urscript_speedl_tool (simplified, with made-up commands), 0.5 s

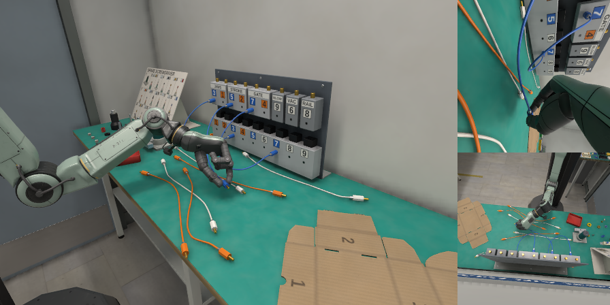R -36 386 671, 35 64 -69, 92 -8 39, 0, tips 19 44 148, 22 71 150, 8 53 81, -14 49 72. Base. Camera 1194, -2 41 91, 100 5 0

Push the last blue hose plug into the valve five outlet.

speedl(in_tool([0.033, -0.044, -0.109, -0.51, 0.04, -0.48]), a=5)
rq_move(254)
set_thumb([0.000, 0.002, -0.001])
set_index([0.000, 0.000, 0.000])
set_middle([0.000, 0.002, -0.006])
set_ring([0.000, 0.002, -0.006])
set_base([0.000, 0.000, 0.000])
